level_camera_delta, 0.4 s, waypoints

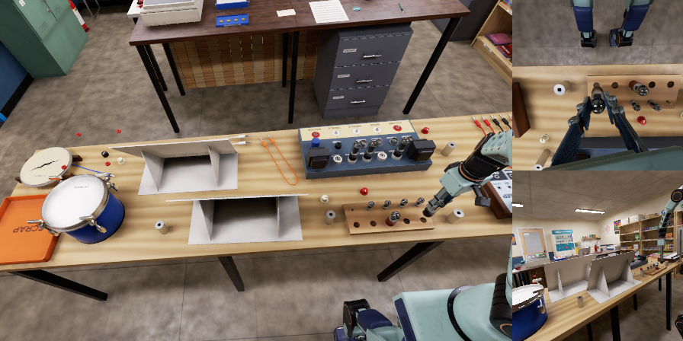R 545 808 408, 1 100 1, -96 1 -29, 28. Base. Camera 945, -5 82 57, 100 6 0

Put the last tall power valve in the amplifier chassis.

R467449574499500500490 B501501501
